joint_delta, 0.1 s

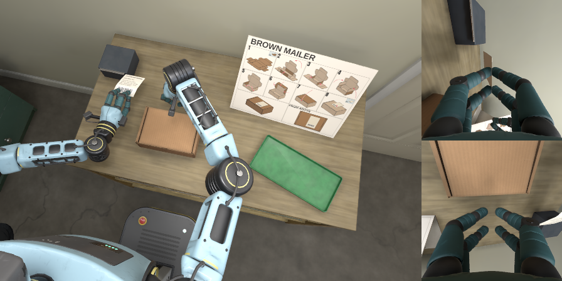R joints 70 13 -68 60 68 -82 -49, 599 -45 979, 11 18 -98, -4 98 17, 11, tips 19 -14 131, 19 14 131, -19 14 131, -19 -14 131. L joints 43 42 -82 108 -31 -66 -83, 574 141 977, 97 1 -23, 23 0 97, 0, tips 19 5 131, 19 -6 131, -19 -6 130, -19 6 130. Torso joints 784. Base. Camera 238 -248 1840, 27 6 -96, 22 -97 0

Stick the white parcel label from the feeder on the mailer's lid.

R500500500501500500500501t500500500i500500500m500500500r500500500 L477399480514485392456500t500492496i500512494m500510495r500490495 B500500500
